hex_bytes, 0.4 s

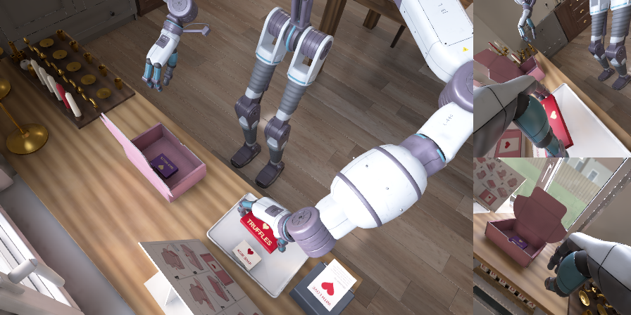R -206 806 821, -12 98 -17, -56 -21 -80, 18, tips 22 39 153, 30 78 154, 6 77 154. L 131 890 348, -5 100 -3, 66 1 -75, 119, tips 21 16 151, 30 -131 153, 6 -129 154. Camera 1720, 5 83 55, 100 -6 0

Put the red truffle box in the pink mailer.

800800800800800800D838008008008008008008008008007103157047FE8157CE111800800800800800800800800800
